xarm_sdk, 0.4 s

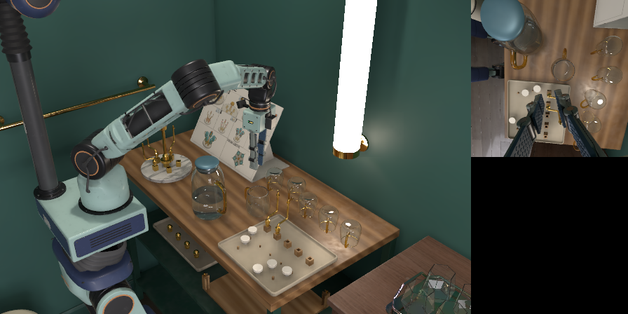R 502 -79 1042, -4 1 -100, 94 34 -3, 24. Base. Camera -392 -1197 1894, 51 70 -51, 80 -59 -2
arm.set_servo_cartesian([501.8, -79.2, 1042.1, -178.1, -1.4, 109.7])
arm.set_gripper_position(147)
base.move(0.0, 0.0, 0.0)

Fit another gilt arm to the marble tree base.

arm.set_servo_cartesian([533.1, -175.5, 1004.4, -177.5, -0.1, 92.9])
arm.set_gripper_position(148)
